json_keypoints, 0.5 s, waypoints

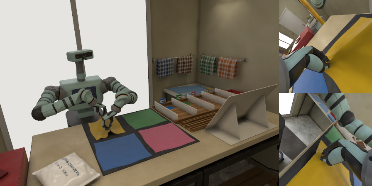R 374 55 44, 0 0 -100, 1 100 0, 0, tips 13 36 103, 18 47 104, 4 47 105. L 569 44 43, 0 0 -100, 1 100 0, 0, tips 14 -36 102, 18 -48 104, 3 -47 104. Base. Camera 1586 -217 589, -86 41 -31, 44 90 -5
{"right": {"points": [374.2, 55.2, 163.8, 374.1, 44.9, 43.8, 374.2, 64.9, 43.8], "thumb": [13.4, 35.6, 102.8], "index": [17.6, 47.2, 104.2], "middle": [4.0, 47.2, 104.5]}, "left": {"points": [568.6, 44.1, 163.5, 568.8, 53.9, 43.5, 568.6, 33.9, 43.5], "thumb": [13.7, -36.3, 102.0], "index": [17.7, -48.1, 104.3], "middle": [3.4, -47.5, 104.1]}, "base": [0.0, 0.0, 0.000]}

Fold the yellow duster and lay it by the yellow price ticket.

{"right": {"points": [374.3, 54.3, 209.4, 374.1, 44.0, 89.5, 374.3, 64.0, 89.4], "thumb": [14.2, 45.5, 98.4], "index": [16.8, 40.3, 101.8], "middle": [3.4, 44.0, 103.3]}, "left": {"points": [567.9, 45.9, 209.7, 568.0, 55.6, 89.7, 567.8, 35.6, 89.8], "thumb": [14.5, -44.4, 98.7], "index": [17.2, -40.4, 101.3], "middle": [3.5, -45.6, 102.9]}, "base": [0.0, -0.1, 0.000]}
